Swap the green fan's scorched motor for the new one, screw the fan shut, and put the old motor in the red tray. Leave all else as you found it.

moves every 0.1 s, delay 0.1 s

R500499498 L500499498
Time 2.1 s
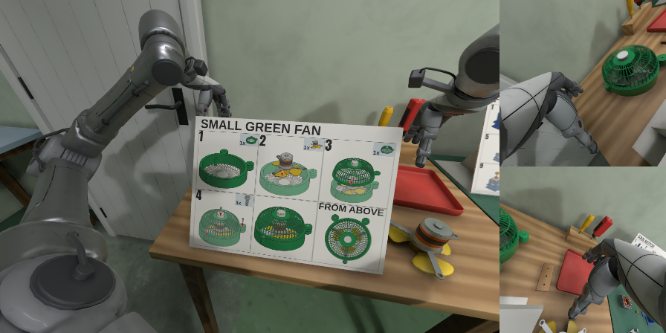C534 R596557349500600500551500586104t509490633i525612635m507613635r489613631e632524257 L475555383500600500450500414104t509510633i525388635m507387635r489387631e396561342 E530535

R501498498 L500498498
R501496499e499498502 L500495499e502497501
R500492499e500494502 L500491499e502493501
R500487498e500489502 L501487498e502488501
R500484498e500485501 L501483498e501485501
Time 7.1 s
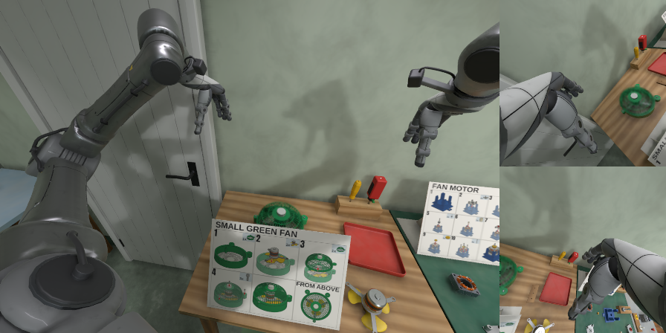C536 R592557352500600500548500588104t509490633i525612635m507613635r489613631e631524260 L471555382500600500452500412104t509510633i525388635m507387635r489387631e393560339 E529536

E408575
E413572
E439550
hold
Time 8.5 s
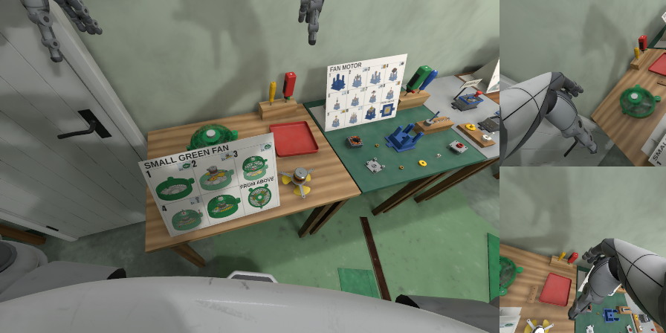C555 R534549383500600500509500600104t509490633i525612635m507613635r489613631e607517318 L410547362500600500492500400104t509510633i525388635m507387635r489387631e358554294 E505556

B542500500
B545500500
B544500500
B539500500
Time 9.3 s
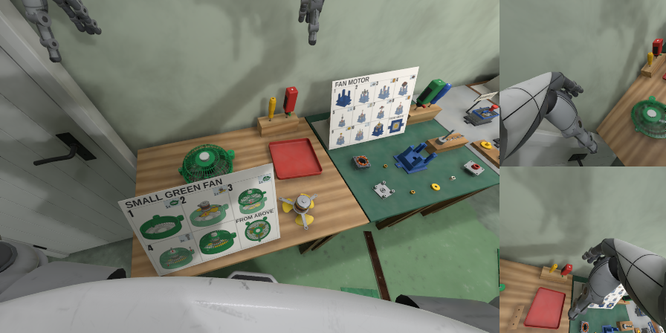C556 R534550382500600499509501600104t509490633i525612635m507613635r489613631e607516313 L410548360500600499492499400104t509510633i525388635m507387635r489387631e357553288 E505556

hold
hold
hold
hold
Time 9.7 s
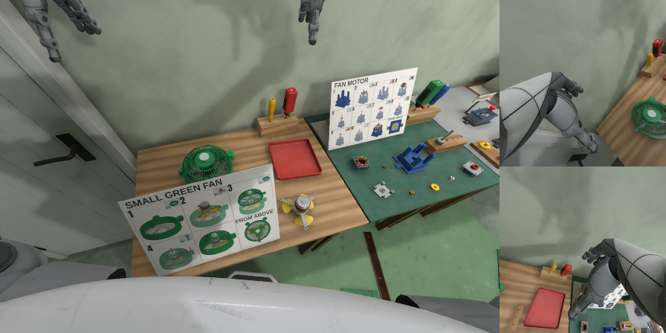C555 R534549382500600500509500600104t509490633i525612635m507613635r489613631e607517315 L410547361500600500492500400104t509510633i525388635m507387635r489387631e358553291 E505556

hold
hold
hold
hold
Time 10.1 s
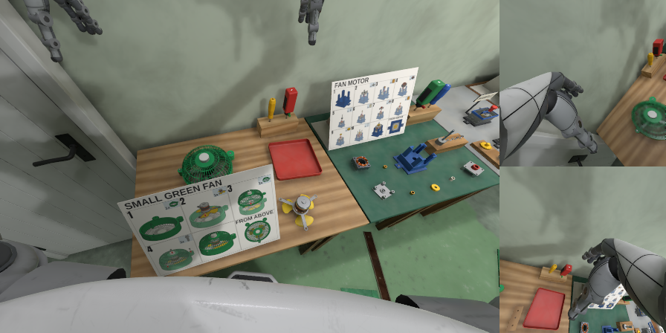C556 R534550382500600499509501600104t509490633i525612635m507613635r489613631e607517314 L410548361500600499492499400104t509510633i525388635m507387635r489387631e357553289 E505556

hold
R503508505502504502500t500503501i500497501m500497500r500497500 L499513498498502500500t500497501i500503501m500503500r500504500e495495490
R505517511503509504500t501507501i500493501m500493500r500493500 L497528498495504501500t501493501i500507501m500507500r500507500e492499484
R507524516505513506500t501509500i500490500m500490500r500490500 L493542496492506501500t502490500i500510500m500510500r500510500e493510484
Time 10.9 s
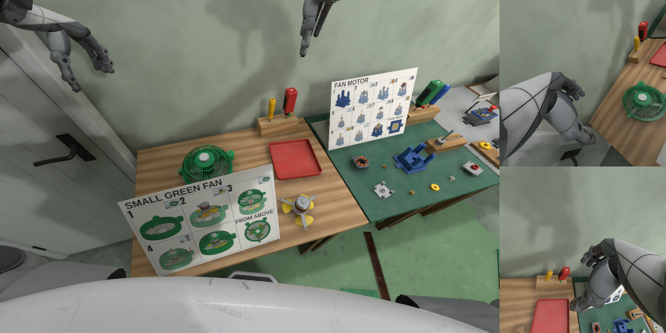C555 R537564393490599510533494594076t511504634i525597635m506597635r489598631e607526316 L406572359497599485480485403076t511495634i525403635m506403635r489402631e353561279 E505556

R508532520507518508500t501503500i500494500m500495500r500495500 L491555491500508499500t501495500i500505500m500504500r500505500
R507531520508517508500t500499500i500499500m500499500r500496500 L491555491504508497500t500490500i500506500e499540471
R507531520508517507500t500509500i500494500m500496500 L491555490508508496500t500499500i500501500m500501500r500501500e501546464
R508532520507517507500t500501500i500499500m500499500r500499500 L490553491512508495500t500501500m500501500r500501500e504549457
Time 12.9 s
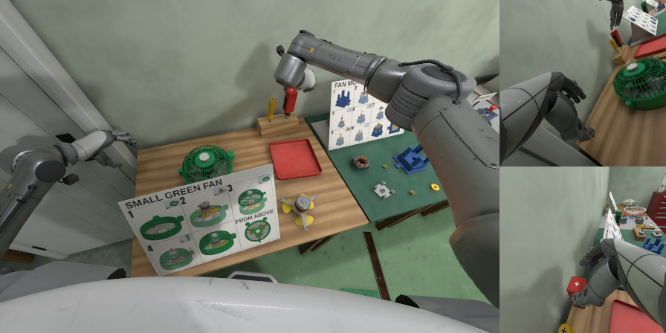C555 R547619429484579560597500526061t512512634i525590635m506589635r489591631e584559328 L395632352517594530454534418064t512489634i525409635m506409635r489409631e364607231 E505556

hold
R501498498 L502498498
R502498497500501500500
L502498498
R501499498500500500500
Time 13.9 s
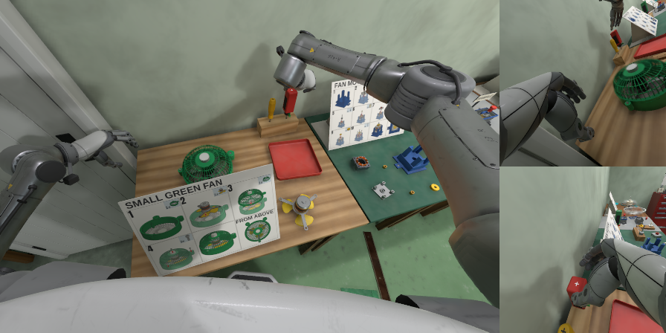C555 R546621430483579559596500527056t513515634i525587635m506586635r489588631e583561328 L396632352517594530454534418064t512489634i525409635m506409635r489409631e364607231 E505556

R498536509t501504500i500495500m500495500r500495500e476513503
R499532508t501504500i500495500m500495500r500495500e476515502
R500524504i500495500m500495500r500495500e480512501
R501512501t501504500i500495500m500495500r500495500
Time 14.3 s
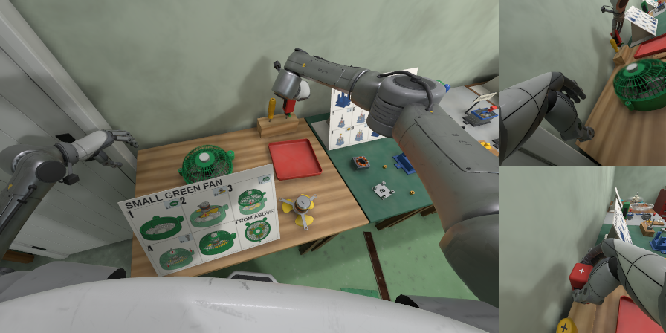C555 R546635434482579558596500530044t514520634i525581635m506580635r489582631e575565328 L396632352517594530454534418064t512489634i525409635m506409635r489409631e364607231 E505556

Rt501504500i500495500m500495500r500495500
Rt501504500i500495500m500495500r500495500
Rt500501500i500499500m500499500r500495500
Rt501516497i499492498m500496498r500495500
Rt503532491i499484496m500492497r500496499
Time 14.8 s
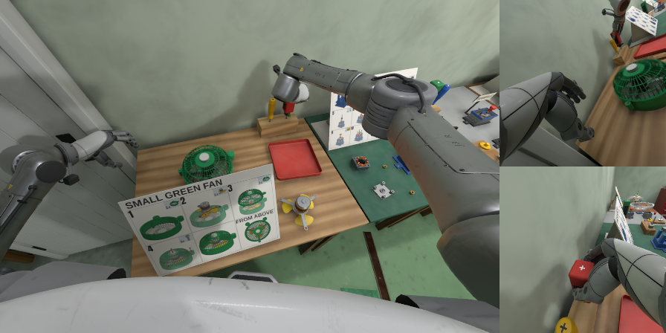C555 R545636434482579559596500530040t514521634i525577636m506577636r489576632e574566328 L396632352517594530454534418064t512489634i525409635m506409635r489409631e364607231 E505556

Rt505543484i498478493m500488496r500493498
Rt504541485
R501491499t505542484i498476492m499486495
R501477499t504541484e501485503
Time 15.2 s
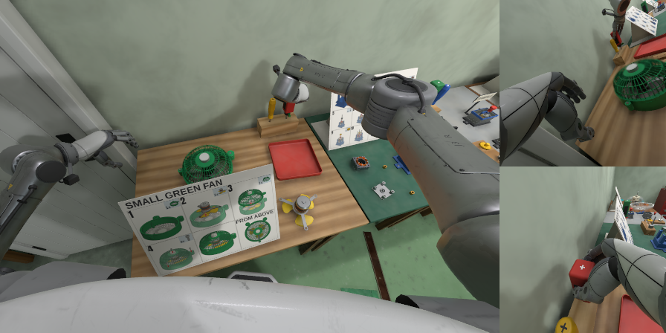C555 R545635434482579559596500530036t514524634i525576635m506576635r489575632e574565328 L396632352517594530454534418064t512489634i525409635m506409635r489409631e364607231 E505556

R501461498t504541484
R501449497t504542484m500486496
R499446494500499500500t504541484
R495446489500497500500t504542484
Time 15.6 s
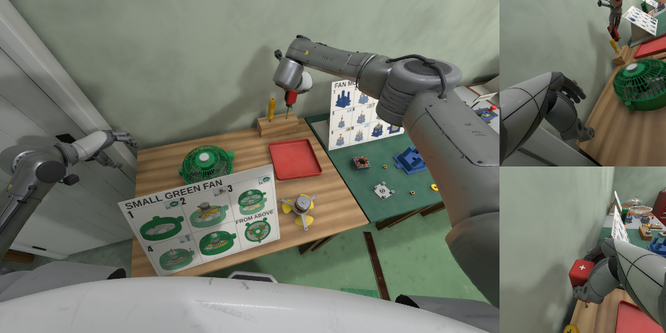C555 R545618433482579559596500530036t514524634i525576635m506576635r489575632e580554329 L396632352517594530454534418064t512489634i525409635m506409635r489409631e364607231 E505556

R487457478499492500500t504542484
R478472464499487500500t504542484
R472484454500483500500t504542483
R469489450500482501500t504542483
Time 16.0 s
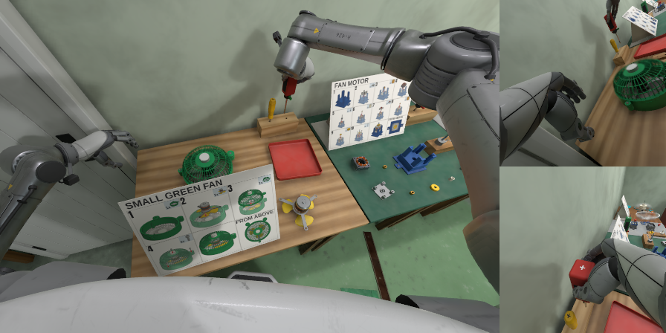C555 R537606421473579555590499544036t514524634i525576635m507576636r489575631e590544326 L396632352517594530454534418064t512489634i525409635m506409635r489409631e364607231 E505556

R468489451499482501500t504542484
R468489451499482500500t504542484
R468489451499481500500t504542484
R468489450499481500500t504542484
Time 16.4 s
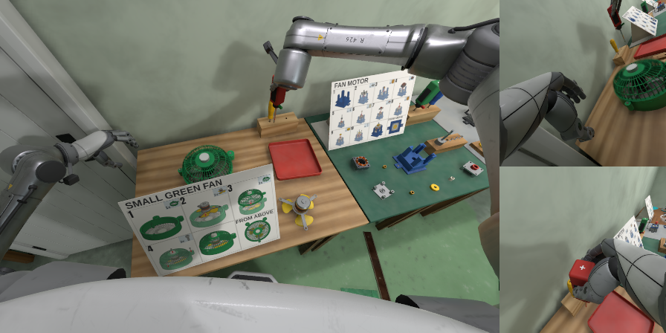C555 R523602401460579547576499565036t514524634i525576635m507576636r489575632e598540323 L395632352517594530454534418064t512489634i525409635m506409635r489409631e364607231 E505556

R468489451499482500500t504542484
R468489451499482500500t504542484
R467490452499481500500t504542484
R466491454499480500500t504542484
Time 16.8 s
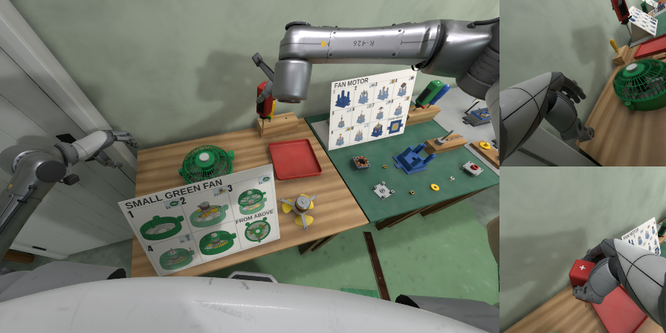C555 R509598382450579535557499582036t514524634i525576635m507576636r489575632e600536322 L396632352517594530454534418064t512489634i525409635m506409635r489409631e364607231 E505556

R464497464499480500500t504542484
R462505478500479501500t504542484
R461516497500479501500t504542484
R462525514500480500500t504542484e480526510
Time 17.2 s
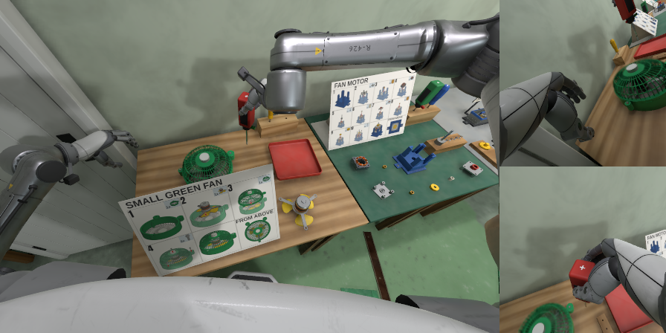C555 R493601373443580520532500595036t514524634i525576635m507576636r489575631e596538324 L396632352517594530454534418064t512489634i525409635m506409635r489409631e364607232 E505556

R464530524500481500500t504542484
R469534525500484501500t504542484
R478532519500488501500t504542484
R489529509t504542484
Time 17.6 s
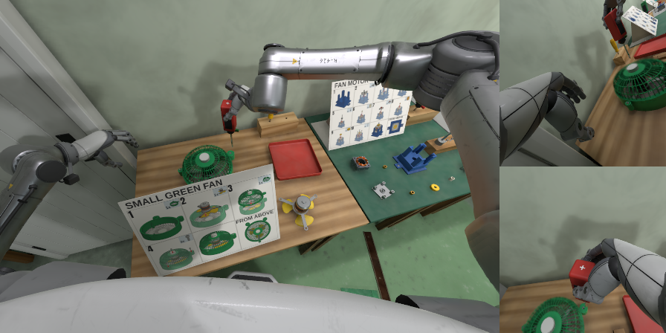C555 R480614381440580505510501599036t514524634i525576635m507576636r489575632e587548327 L396633352517594530454534418064t512489634i525409635m506409635r489409631e365607231 E505556

R497519502501498501500t504542484
R501508498t504542484
Rt504542484
Rt504542484
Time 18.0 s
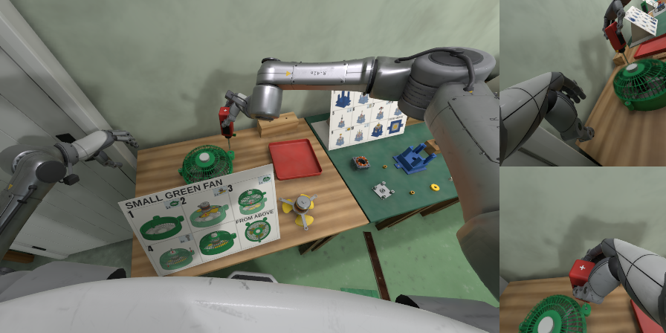C555 R479620382439579505508500600036t514524634i525576635m507576636r489575632e586552328 L396632352517594530454534418064t512489634i525409635m506409635r489409631e364607231 E505556

Rt504542484
R500500500t504542484
R500503500500500499500t504542484
R500505500t504542484
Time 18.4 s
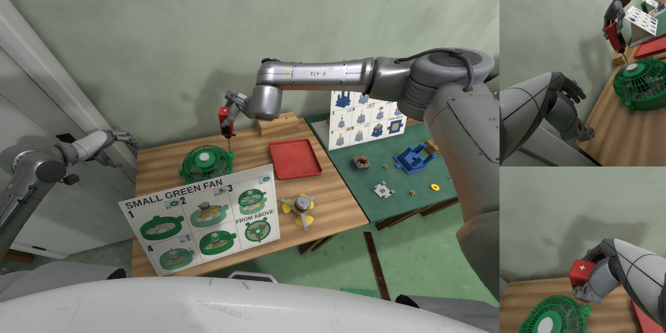C555 R479621383440580505508500600036t514524634i525576635m507576636r489575631e585553328 L396632352517594530454534418064t512489634i525409635m506409635r489409631e365607231 E505556

R501504499t504542484
R501503498t504542484
R501503498500500500500t504542484
R501503498t504542484
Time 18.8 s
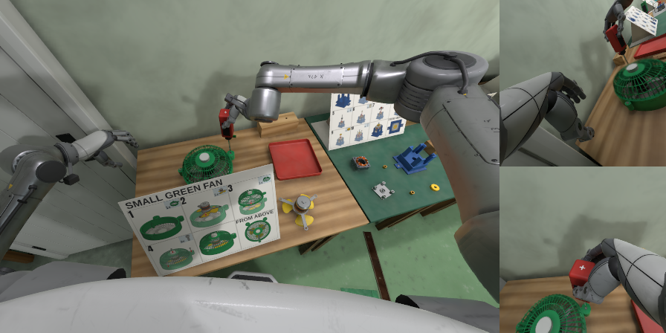C555 R479623383440580505508500600036t514524634i525576635m507576636r489575632e585554328 L396632352517594530454534418064t512489634i525409635m506409635r489409631e364607231 E505556

R502504499t504542484
R502506499t504542484
R501509499t504542484
R501510499t504542484
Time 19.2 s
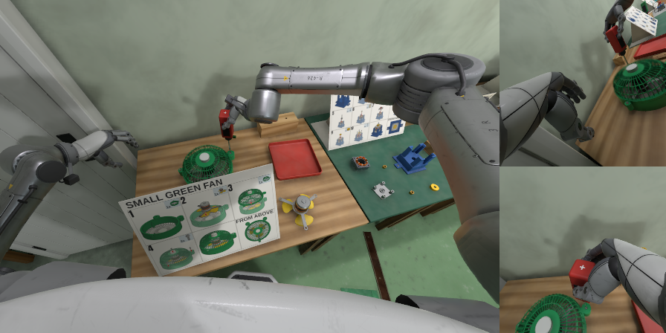C555 R478624384440580505508500600036t514524634i526576635m507576635r489575631e584555329 L396632352517594530454535418064t512489634i525409635m506409635r489409631e364607232 E505556

Rt504542484
Rt505542484r500494498
Rt505542484
Rt505542483
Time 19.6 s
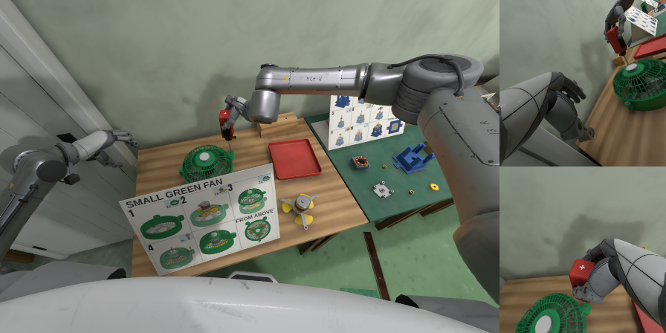C555 R478624384440580504508501600036t514524634i526576635m507576635r489575631e584555329 L396632353517594530454534418064t512489634i525409635m506409635r489409631e364607232 E505556

Rt505542484
Rt505542484r500495499
R502506498t505542484
Rt505542484
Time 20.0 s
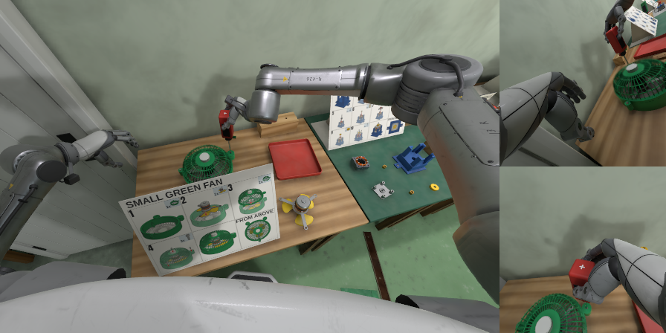C555 R478624384440580505508500600036t514524634i526576635m507576635r489576631e584555329 L396632353517594530454535418064t512489634i525409635m506409635r489409631e364607232 E505556

Rt505542484
Rt505542484
Rt505542484
R502506499t505542484
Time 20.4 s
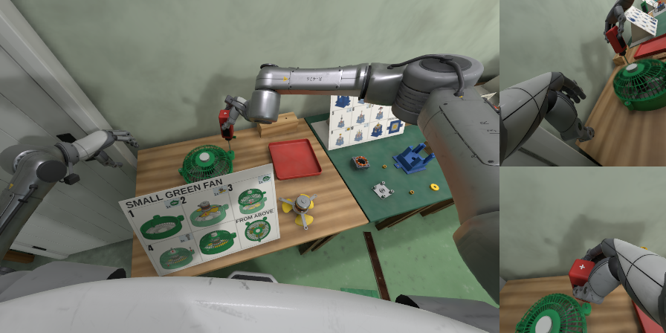C555 R478624384440580505508500600036t514524634i526576635m507576635r489576631e584555329 L396632353517594530454535418064t512489634i525409635m506409635r489409631e364607232 E505556

Rt505542484
Rt505542484
Rt505542484
Rt505542484
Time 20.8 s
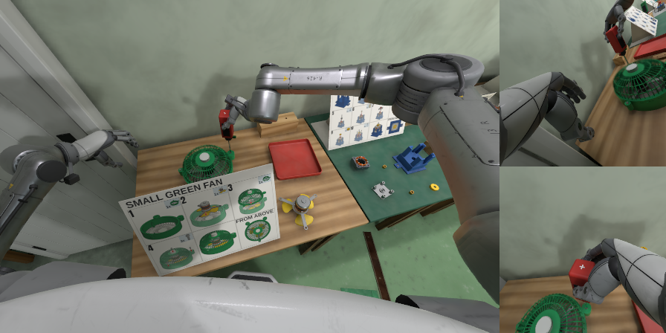C555 R478624384440580505508500600036t514524634i526576635m507576635r489576631e584555329 L396632353517594530454535418064t512489634i525409635m506409635r489409631e364607232 E505556

R502506499t505542484
Rt505542484
Rt505542484
R501506498t505542484
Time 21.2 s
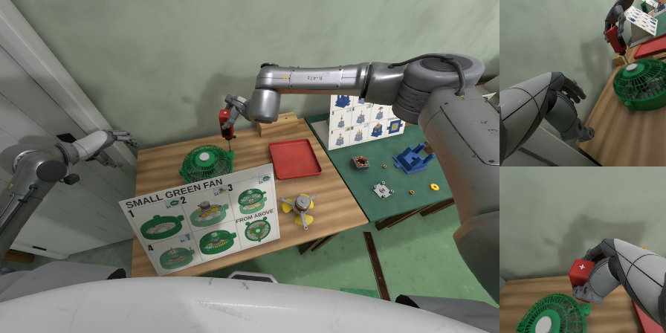C555 R479624384440580505508501600036t514524634i526576635m507576635r489576631e584555329 L396632353517594530454534418064t512489634i525409635m506409635r489409631e364607232 E505556

Rt505542484
Rt505542484
Rt505542484
R502507499t505542484
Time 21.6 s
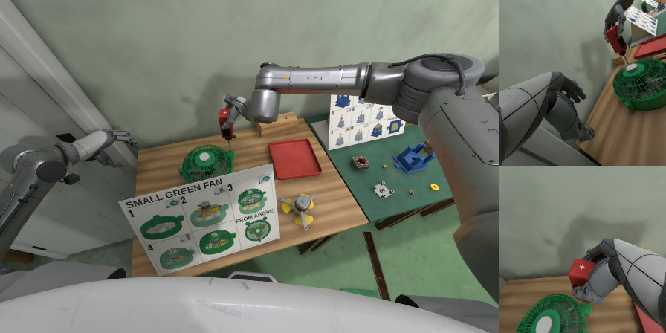C555 R478623384440580505508500600036t514524634i526576635m507576635r489576631e584555329 L396632353517594530454535418064t512489634i525409635m506409635r489409631e364607232 E505556

Rt505542484
R502507499t505542484
Rt505542484
Rt505542484
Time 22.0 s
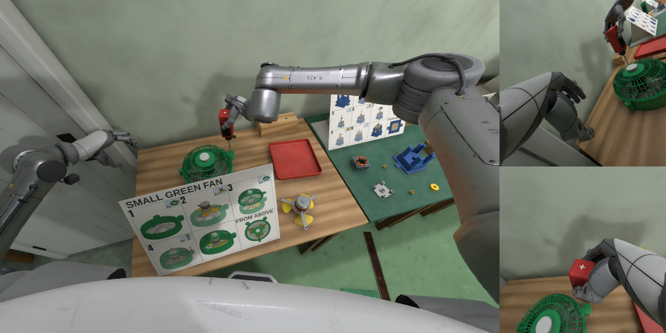C555 R479623384440580505508500600036t514524634i526576635m507576635r489576631e584555329 L396632353517594530454535418064t512489634i525409635m506409635r489409631e364607232 E505556

Rt505542484
Rt505542484
Rt505542484
Rt505542484
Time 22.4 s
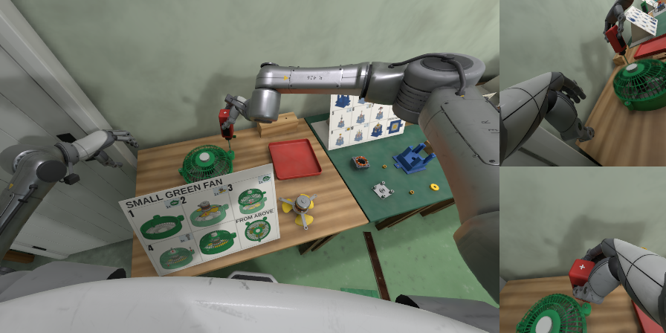C555 R479623384440580505508500600036t514524634i526576635m507576635r489576631e584555329 L396632353517594530454535418064t512489634i525409635m506409635r489409631e364607232 E505556

Rt505542484
Rt505542484
R501505499t505542484
R501502499t505542484
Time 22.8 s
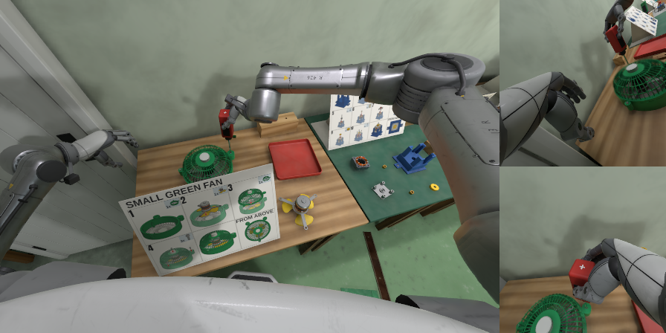C555 R479623384440580505508500600036t514524634i526576635m507576635r489576631e584555329 L396632353517594530454535418064t512489634i525409635m506409635r489409631e364607232 E505556

R502496498t505542484
R504486494500498500500t505542484r499494499
R508480487500494500500t505542484
R514483476500489500500t505542484
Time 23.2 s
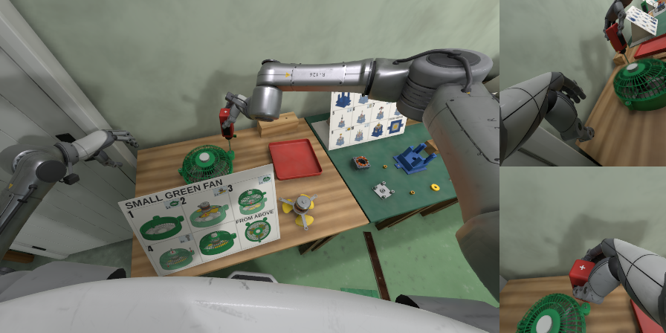C555 R480619381440580502505501600036t514524634i526576635m507576636r488576632e587551327 L396632352517594530454534418064t512489634i525409635m506409635r489409631e365607231 E505556

R518491467500485500500t505542484r500493498
R517497462500483500500t505542484
R512499461500483500500t505542484
R504500460500482500500t505542484e507481497
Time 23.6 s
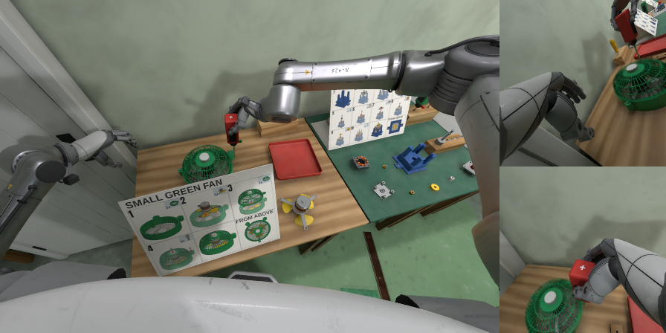C555 R485618367441580490483500599036t514524634i525576635m507576636r488576631e597546324 L396632352517594530454534418064t512489634i525409635m506409635r489409631e364607231 E505556

R496499460499482500500t505542484
R491500461499483500500t505542484
R491503466499486500500t505542484
R494508476500491500500t505542484
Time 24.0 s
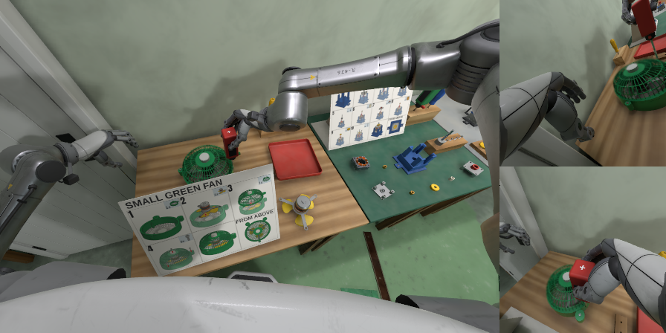C555 R483618352445580477462501592036t514524634i525576635m507576636r488575631e596540324 L396632352517594530454534418064t512489634i525409635m506409635r489409631e364607231 E505556

R498510486500495500500t505542484
R500507494t505542484
Rt505542484
Rt505542484
